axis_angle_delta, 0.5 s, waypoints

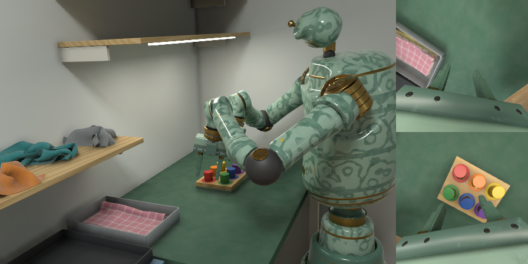R 423 -122 124, 25 10 -96, 35 -94 0, 72. L 470 164 151, 21 0 -98, -98 0 -21, 51. Base. Camera 331 1336 579, 13 -96 -24, -99 -12 -5

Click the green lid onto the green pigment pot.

right position: -1.6 -8.7 2.3; rotation: -0.32 0.50 0.81 0.6; gripper: 10.6
left position: 0.0 0.0 0.0; rotation: 0.11 0.99 -0.02 0.7
base: 0.0 -0.1 0.0
